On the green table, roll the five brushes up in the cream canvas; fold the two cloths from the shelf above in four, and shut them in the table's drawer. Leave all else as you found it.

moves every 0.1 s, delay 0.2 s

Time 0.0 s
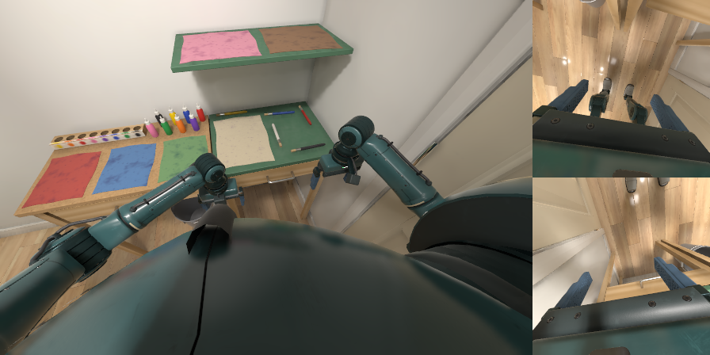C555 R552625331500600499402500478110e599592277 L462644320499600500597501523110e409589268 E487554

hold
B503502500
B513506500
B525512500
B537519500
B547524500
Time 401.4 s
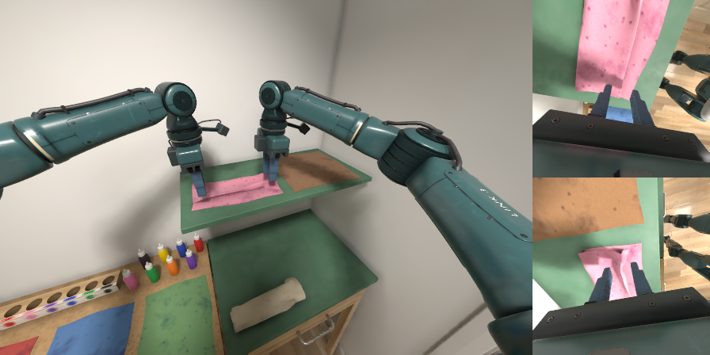C531 R500566364494600501538503408025e561531319 L456567348504600505538503407025e409526287 E488530

R485502519504500502500 L497502526505500502500
R485502519504500502487 L497502526504500502492
R486504518504500502500 L497503525504500501500
R488507517504500501500 L498506524504500501495
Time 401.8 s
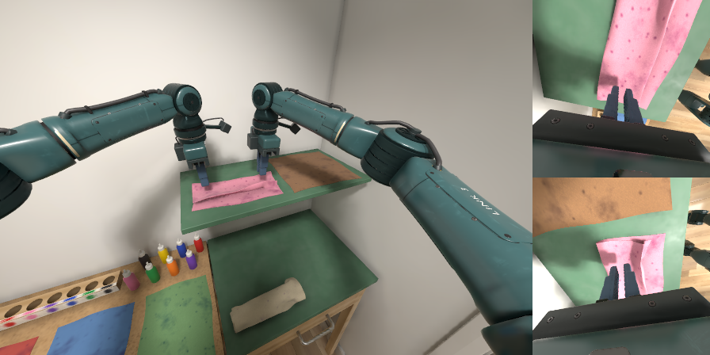C531 R494567371491599506538509408006e555531319 L455567357501599510537509408006e414527290 E488530

R489510513 L499510520503500501500
R491513509 L500514515
R494512506501500501500 L500512510
R497509504 L500509506
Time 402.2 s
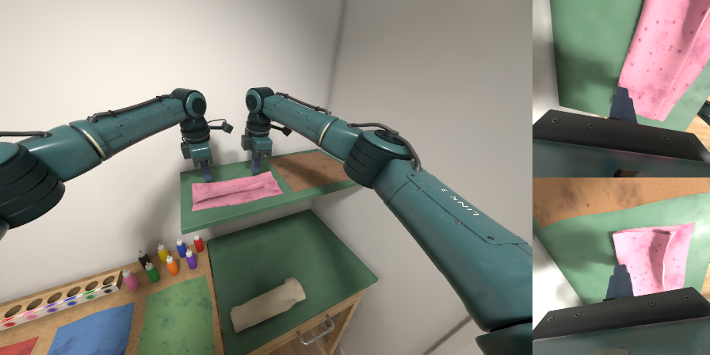C531 R489571377490599510538513408000e547532319 L454571367500599514537513408000e421529293 E488530

hold
R499501500
L500500500
R500500500
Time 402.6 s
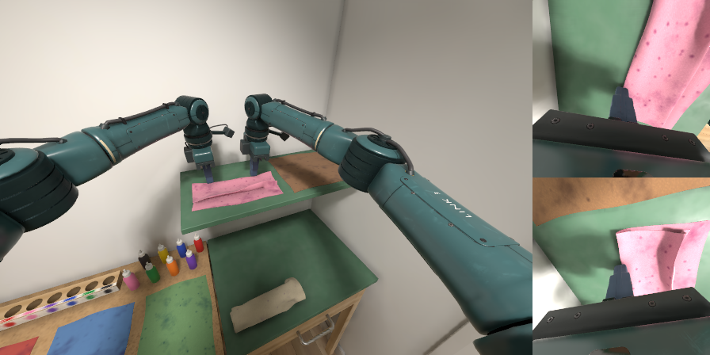C531 R488574379489599510538514408000e545534319 L454574369500599514537513408000e423531294 E488530

hold
R500501500
R500502500 L500501500
R500502500 L500502500
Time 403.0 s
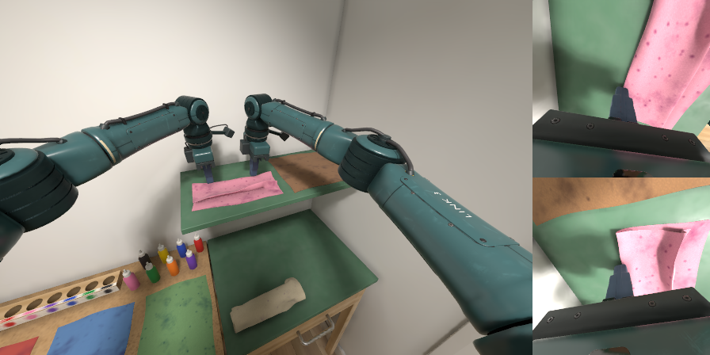C531 R488574379489599511538514408000e545534319 L454574369500599515537514408000e423531294 E488530

R500502500 L500502500
R500502500 L500502500
R500502500
hold
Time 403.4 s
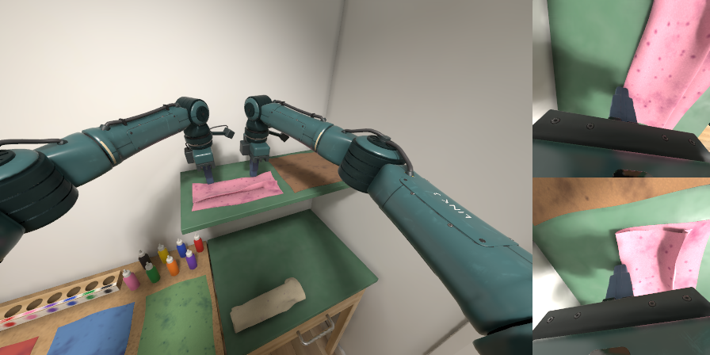C531 R488575379489599510538514408000e545535319 L454575369500599515537514408000e423531294 E488530

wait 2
R500501500
L500501501
R499502501 L500502501
R499502501
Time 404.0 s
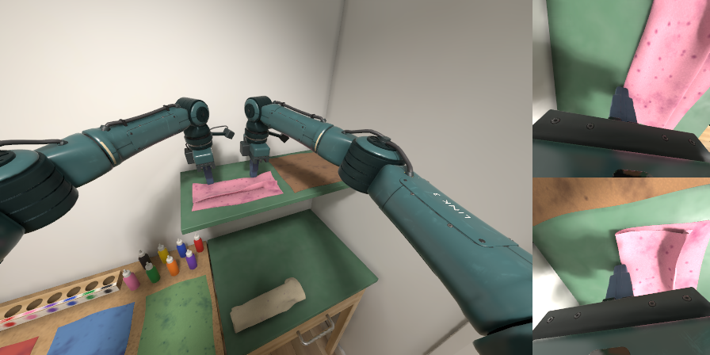C531 R488575379489599510538514408000e545535319 L454575369500599515537514408000e423531294 E488530

R499502500 L500502500
R500503500 L500502500
hold
hold
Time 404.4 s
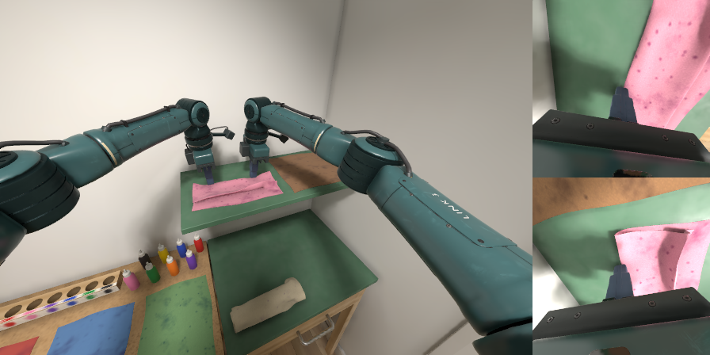C530 R488576379489599511538514408000e545535319 L454575369500599515537514408000e423532294 E488530

L500502501
hold
R501502499 L501502499
R502502497 L502502496
R503503494 L503502493
R503503492 L503502491
R504503491 L504502490500500500500
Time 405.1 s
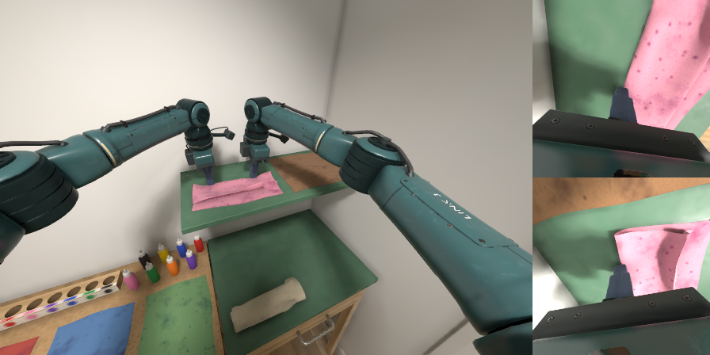C531 R488576378489599511538514408000e546535320 L455575368500599515537514408000e423532294 E488530

R504503490 L505503489
R505504489 L505503488
R505504488 L505503487
R506504488 L505503486
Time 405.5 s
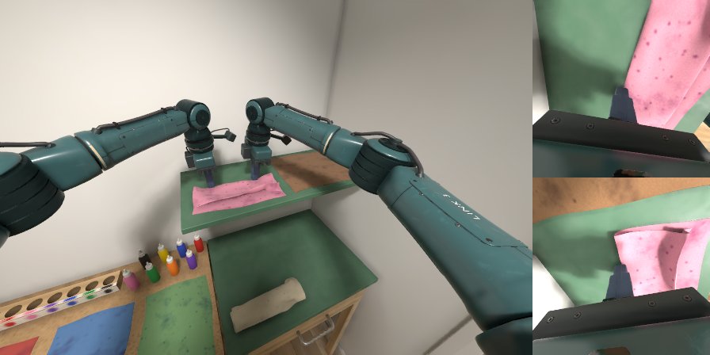C530 R490576375489599511538514408000e551536320 L456576364500599515537514408000e418532293 E488530

R506504487 L506504486
R506505486 L506504485
R506505486 L506504485
R506505486 L506504485
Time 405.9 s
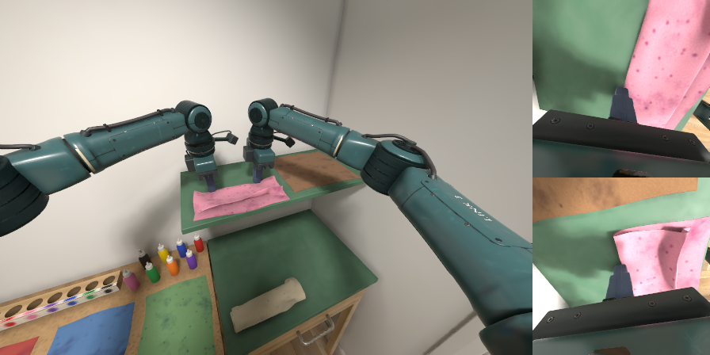C530 R492576369489599511538515408000e559537320 L459576358500599516537514408000e413532291 E488530

R506505486 L506504485
R506505486 L506504484
R506505486 L506504484
R506505487 L506504485
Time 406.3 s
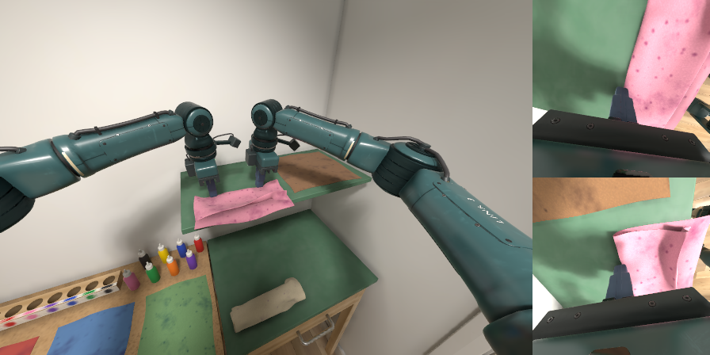C530 R494576364489599511538515409000e563538320 L461576353500599515537514408000e411532290 E488530

R506505487499500499500 L506504486
R506505487 L506504486
R506505487 L506504486
R506505487 L506504486
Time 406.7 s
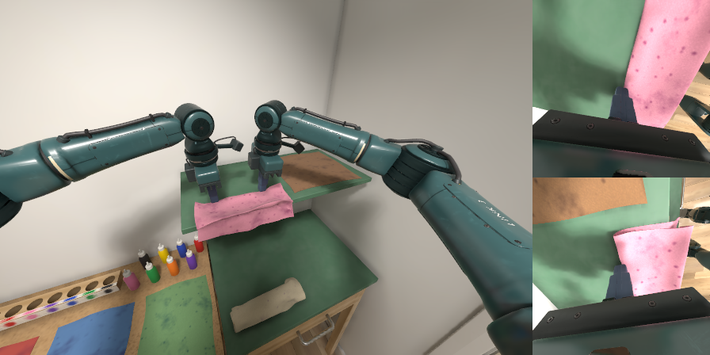C530 R496576358489599512538515409000e568539319 L464576346500599515537514408000e408532288 E488530

R505505488 L505504487
R505505489 L505504488
R504504490 L504504489
R504504491 L504504490
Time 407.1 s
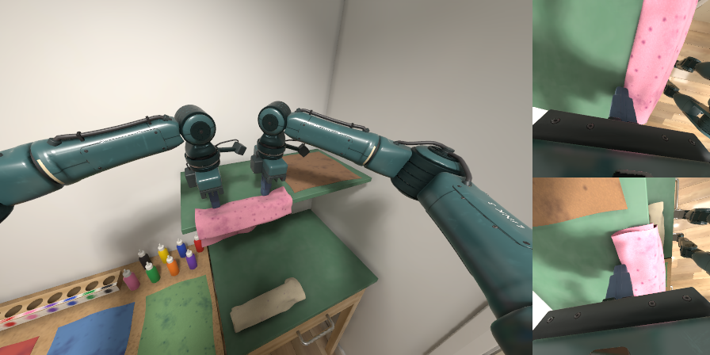C530 R498576353489599512538515408000e571539319 L466576341500599515537514408000e407532288 E488530

R504504492 L504504491
R503504494 L503503493
hold
hold
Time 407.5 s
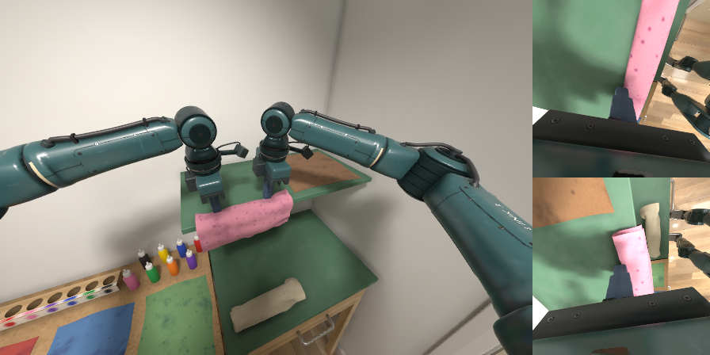C530 R500575349489599511538515408000e574540318 L468575336500599515537514408000e406532287 E488530

hold
hold
hold
hold
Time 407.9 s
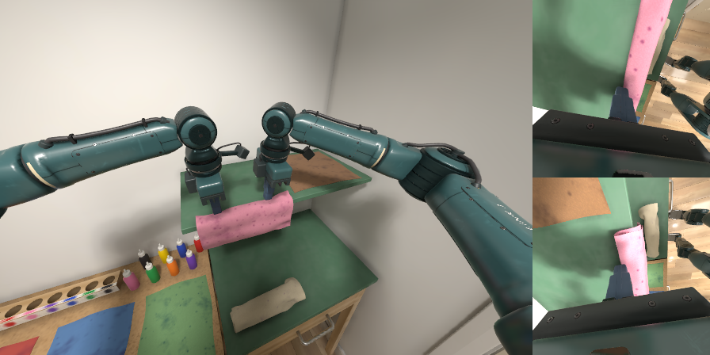C530 R500575349489599511537514408000e574540318 L468575336500599515537514408000e406532287 E488530

hold
hold
hold
hold
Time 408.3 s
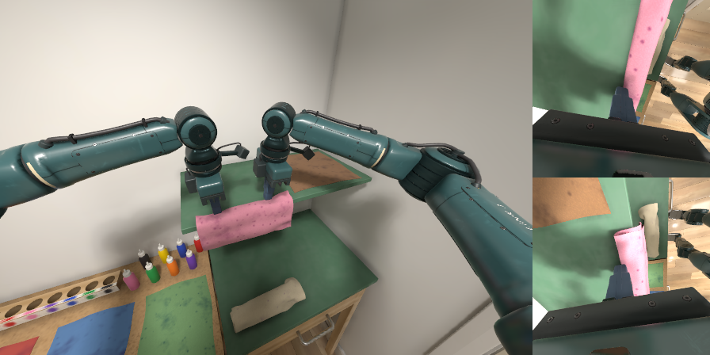C530 R500575349489599511537514408000e574540318 L468575336500599515537514408000e406532287 E488530

hold
hold
hold
L500502500
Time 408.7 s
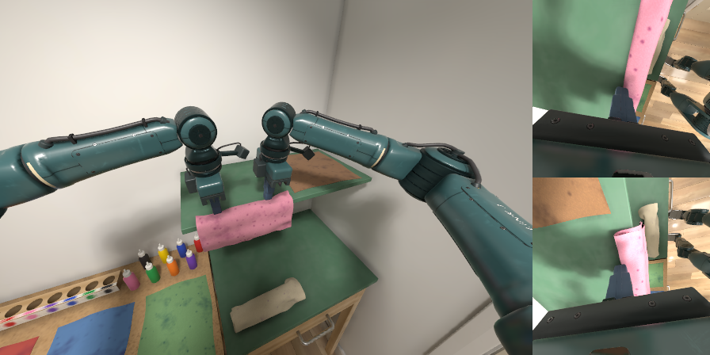C530 R500575349489599511538514408000e574540318 L468575336500599515537514408000e406532287 E488530

R500503500 L500502501
R499503503 L499502503
R498503506 L498502506
R497502508 L497501509
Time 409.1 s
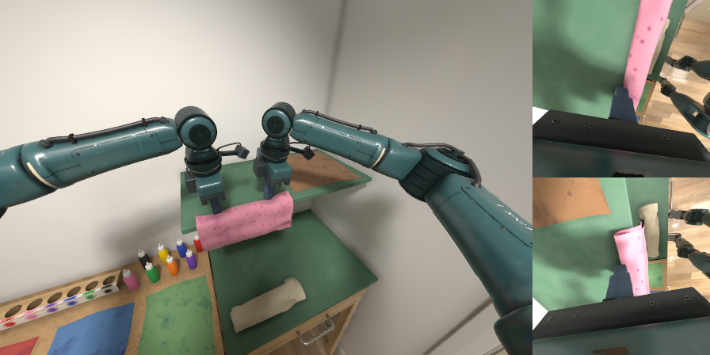C530 R500575349490599511538514408000e574539318 L468575336500599515537514408000e406532287 E488530

R497502509 L496501510
R496502510 L496501510
R496502511 L496501511
R495501512 L495501512
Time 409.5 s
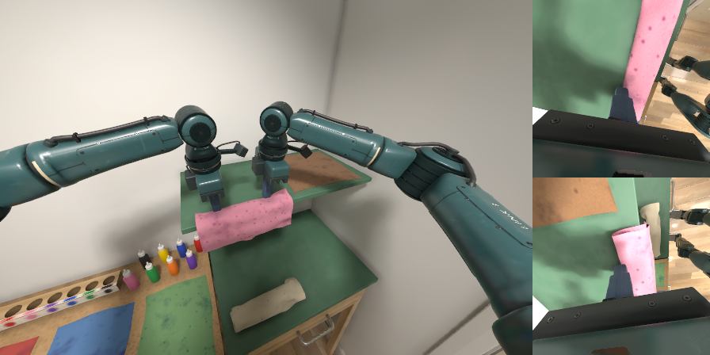C531 R499575352490599511538514408000e572539318 L467575339500599515537514408000e406532288 E488530

R496501513 L495501512
R495501512 L495500512
R495501512 L495500513
R495501513 L495501513
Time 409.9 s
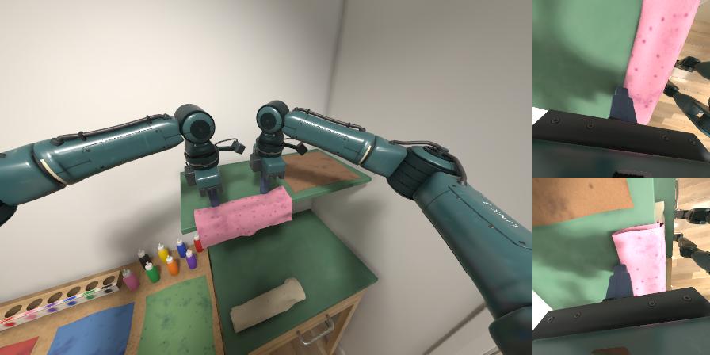C531 R497575356490599510538514408000e569539319 L465575343500599515537513408000e408532288 E488530

R495501513 L495500513
R495501513 L495500513
R494500513 L495500513
R495500513 L496500513
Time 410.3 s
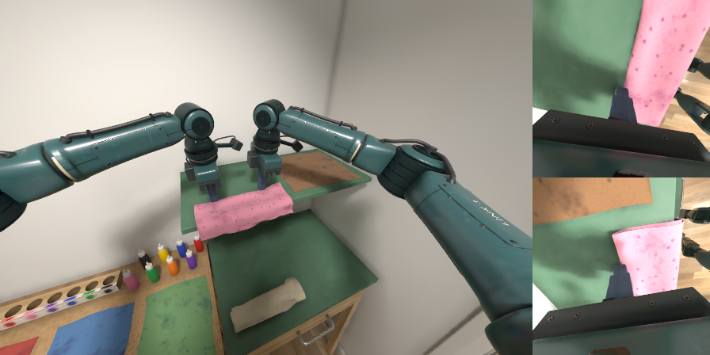C531 R495575361490599510538513408000e565539320 L463575348500599514537513408000e409533289 E488530

R495501513 L496501513
R495501512 L495501512
R495501511 L495501511
R496501511 L496501511
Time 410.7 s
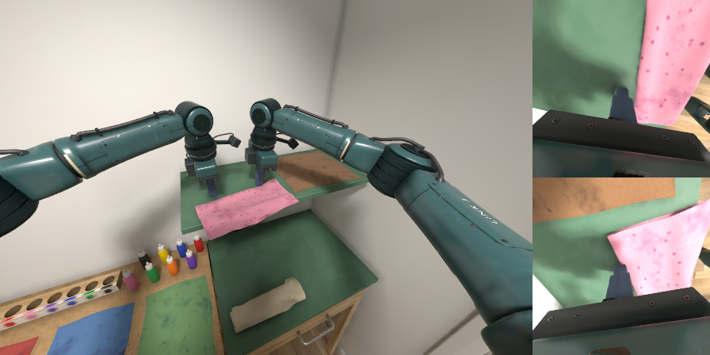C531 R493576367490599510538513408000e558538320 L461576354500599515537514408000e412533291 E488530

R496501511 L496502511
R496501510 L496502510
R496501509 L496502509
R497501508 L497502508
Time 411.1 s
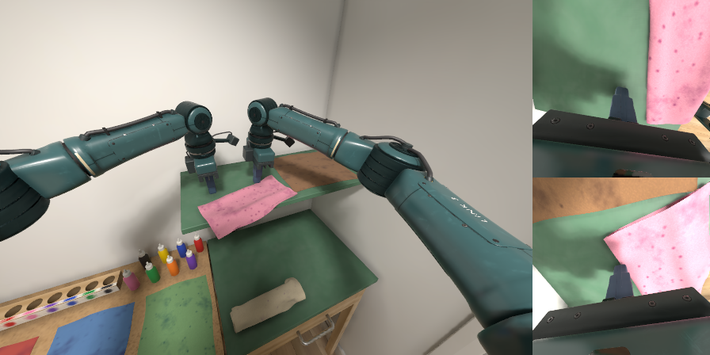C531 R491576371490599510538513408000e555538320 L459576358500599515537514408000e414533291 E488530

R498501506 L497502507
R499501504
L499501502
hold
